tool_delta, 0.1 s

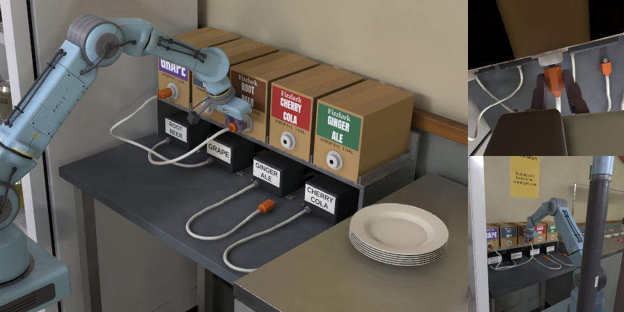R 11 820 1840, 30 91 28, 68 0 -74, 24. Base. Camera 992, 1 45 90, 100 -2 0

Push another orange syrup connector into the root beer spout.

R508500503500501499476 B500500500
